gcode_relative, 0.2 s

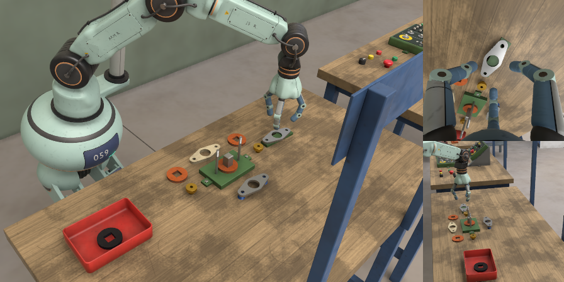R 510 310 81, 0 0 -100, 98 -22 0, 65, tips 0 -41 147, 35 20 146, -35 20 147. Base. Camera 971 -649 791, -47 63 -61, 78 62 5

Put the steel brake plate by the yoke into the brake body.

G91 G1 X1.1 Y2.5 Z-26.3 A0.2 B-0.3 C-0.3 S65.9
